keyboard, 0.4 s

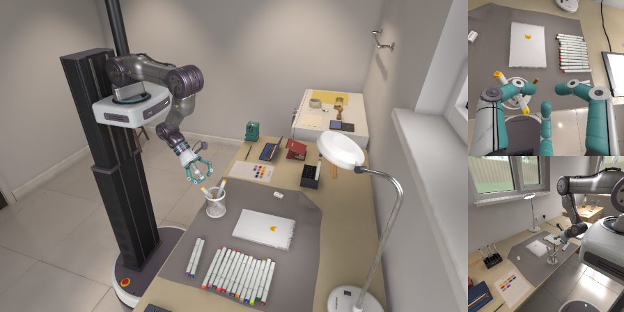R -115 592 805, 59 69 -42, -68 16 -71, 29, tips 0 -22 111, 18 10 111, -18 10 111. Camera 795, -1 52 85, 100 2 0

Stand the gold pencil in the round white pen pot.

> a1 r32 s3 i7 j9 z28 thumb 0 -10 5 index 14 8 10 middle -14 8 10
